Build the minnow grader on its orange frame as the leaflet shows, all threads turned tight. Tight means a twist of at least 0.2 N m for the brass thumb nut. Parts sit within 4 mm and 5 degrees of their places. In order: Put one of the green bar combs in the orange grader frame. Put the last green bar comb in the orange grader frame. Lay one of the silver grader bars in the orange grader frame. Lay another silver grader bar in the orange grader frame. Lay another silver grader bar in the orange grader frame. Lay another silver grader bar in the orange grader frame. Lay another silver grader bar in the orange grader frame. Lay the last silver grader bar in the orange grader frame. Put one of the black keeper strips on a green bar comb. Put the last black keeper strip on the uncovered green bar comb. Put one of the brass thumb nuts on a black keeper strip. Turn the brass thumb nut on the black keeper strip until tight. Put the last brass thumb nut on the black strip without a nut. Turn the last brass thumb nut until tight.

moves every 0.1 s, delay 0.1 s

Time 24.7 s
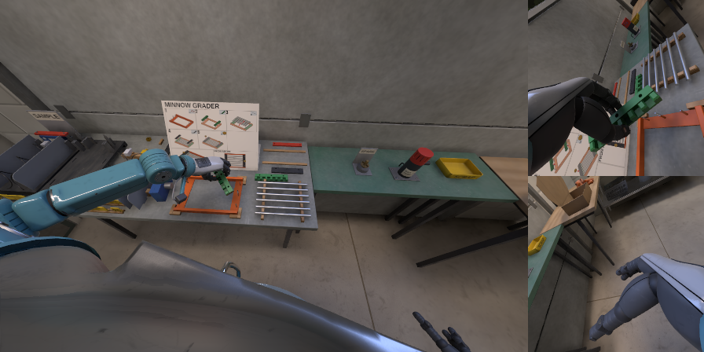C552 R609647244506549587586542471096t515488623i521606624m504606625e621564181 L461627348505595531414520453025t515473624i523433625m507433625e382574278 E518552

L510520503492516505500
L510519503492516504500
L510519504492516504500
L511519503491516504500
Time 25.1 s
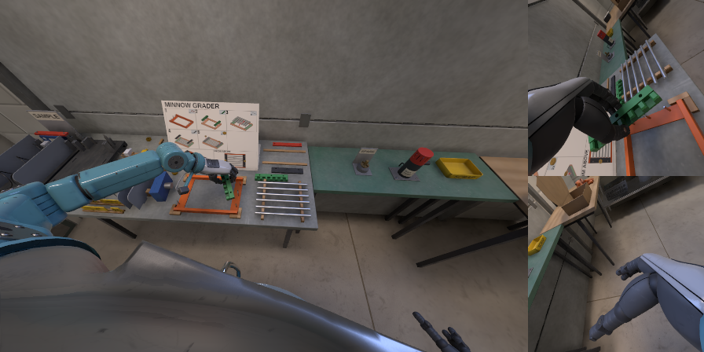C552 R609647244506549587586542471096t515488623i521606624m504606625e621564181 L465635349503598519404508473025t515473624i523433625m507433625e389576287 E518552

L511519503491515503500
L510518503492514503500
L508517503493514502500
L506513502495511501500
